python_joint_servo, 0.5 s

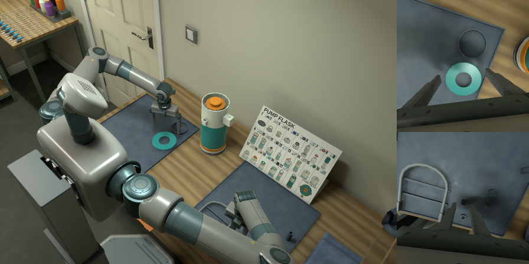R joints 85 80 -117 129 67 -66 47, 379 -428 68, 0 0 -100, 13 -99 0, 38. L joints 85 41 -109 104 80 -69 92, 574 223 74, 0 0 -100, 45 -89 0, 128. Torso joints 784. Base. Camera -221 -744 1393, 50 46 -73, 69 -72 1
right.servo_j([1.482, 1.394, -2.043, 2.256, 1.175, -1.153, 0.816])
right.gripper.move(0.038)
left.servo_j([1.482, 0.711, -1.904, 1.817, 1.397, -1.210, 1.613])
left.gripper.move(0.128)
torso.move(0.784)
base.move(0.000, 0.000, 0.000)

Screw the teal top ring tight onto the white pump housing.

right.servo_j([1.481, 1.393, -2.043, 2.255, 1.174, -1.152, 0.816])
left.servo_j([1.414, 0.693, -1.935, 1.767, 1.340, -1.137, 1.610])
